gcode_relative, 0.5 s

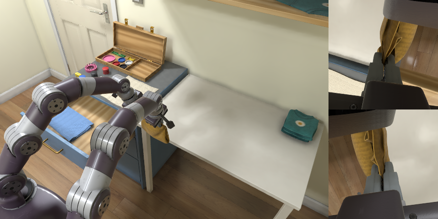R 628 -31 948, 37 15 -92, 93 1 37, 8. L 629 67 950, 37 -15 -91, -93 -1 -38, 7. Base. Camera 29 -522 1751, 58 45 -68, 61 -79 0

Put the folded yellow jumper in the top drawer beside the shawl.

T1 G91 G1 X0.2 Y0.3 Z-0.1 A0.0 B0.0 C0.0 S6.9
T2 G91 G1 X0.1 Y0.3 Z-0.1 A0.0 B0.0 C0.0 S7.0
M100 (base) -8.4 136.3 1.3
